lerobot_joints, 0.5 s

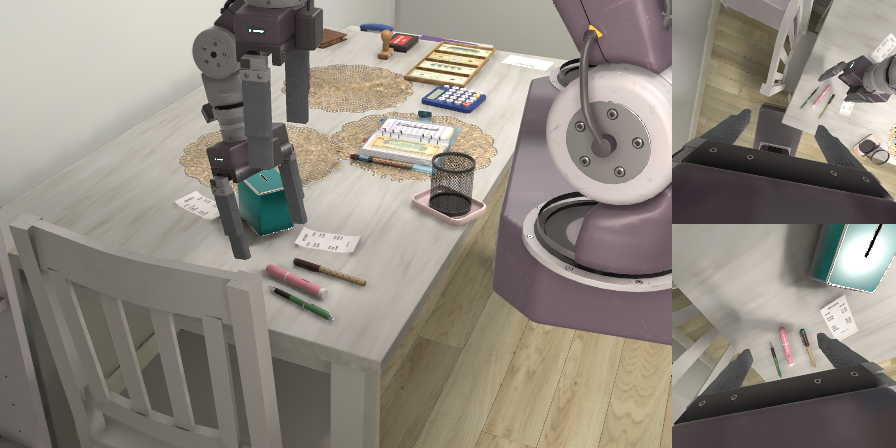R joints -5 72 62 8 60 22, 483 -122 71, -24 10 -97, -37 -93 0, 110. L joints -23 23 99 0 58 23, 405 42 303, 0 0 -100, 0 -100 0, 110. Torso joints 595. Camera 122 825 676, 23 -83 -51, -96 -27 0
{"right_j1.pos": -4.8, "right_j2.pos": 72.2, "right_j3.pos": 61.7, "right_j4.pos": 7.6, "right_j5.pos": 59.8, "right_j6.pos": 22.0, "right_grip.pos": 100, "left_j1.pos": -23.0, "left_j2.pos": 22.9, "left_j3.pos": 98.9, "left_j4.pos": 0.0, "left_j5.pos": 58.2, "left_j6.pos": 23.1, "left_grip.pos": 100, "t1.pos": 594.8}

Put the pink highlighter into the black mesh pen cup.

{"right_j1.pos": -4.8, "right_j2.pos": 76.5, "right_j3.pos": 60.7, "right_j4.pos": 8.1, "right_j5.pos": 56.4, "right_j6.pos": 21.6, "right_grip.pos": 28, "left_j1.pos": -23.0, "left_j2.pos": 22.9, "left_j3.pos": 98.9, "left_j4.pos": 0.0, "left_j5.pos": 58.2, "left_j6.pos": 23.1, "left_grip.pos": 100, "t1.pos": 594.9}
